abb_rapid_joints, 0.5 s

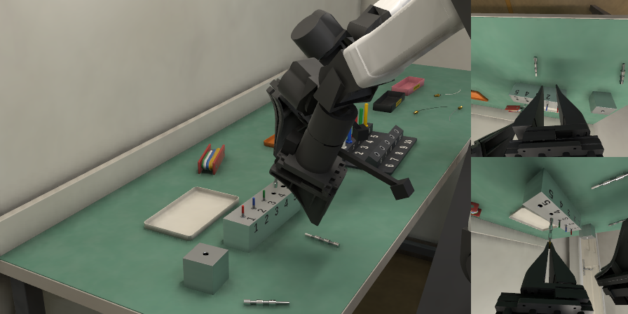R joints 39 19 105 7 90 1, 445 14 925, 58 47 -66, -62 78 1, 3. L joints 30 4 125 26 91 29, 342 117 878, 37 -20 -91, 4 98 -20, 24. Camera 87 997 1354, 38 -84 -39, -91 -41 -1
T_ROB_R: MoveAbsJ [39.1,19.2,105.4,6.8,89.9,0.9], vmax, fine, tool0;
T_ROB_R: g_MoveTo 2.7;
T_ROB_L: MoveAbsJ [29.7,3.9,125.1,25.8,90.7,29.3], vmax, fine, tool0;
T_ROB_L: g_MoveTo 23.6;

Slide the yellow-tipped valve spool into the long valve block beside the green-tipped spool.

T_ROB_R: MoveAbsJ [39.1,21.2,105.4,5.0,88.9,-1.8], vmax, fine, tool0;
T_ROB_R: g_MoveTo 0.0;
T_ROB_L: MoveAbsJ [29.7,3.9,125.1,25.7,90.7,29.3], vmax, fine, tool0;
